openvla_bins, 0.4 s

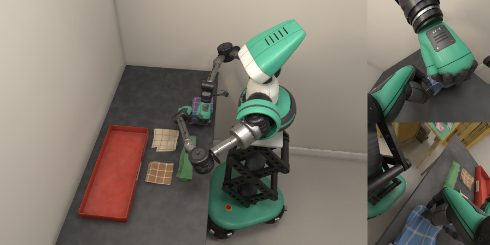R 122 -10 1825, -5 47 88, -12 87 -47, 0, tips 15 40 124, 17 55 125, 7 45 64, -10 43 57, -21 41 52. L 39 -17 1828, 18 52 84, -11 86 -50, 0, tips 16 -40 123, 17 -56 124, 6 -45 63, -10 -43 56, -22 -42 51. Base. Camera 2229, 0 -68 -74

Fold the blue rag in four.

125 151 123 135 129 127 0 128 128 128 128 128 128 128 128 128 128 128 129 128 128 129 126 151 124 135 129 127 0 128 128 128 128 128 128 128 128 128 128 128 128 128 128 128 128 128 128
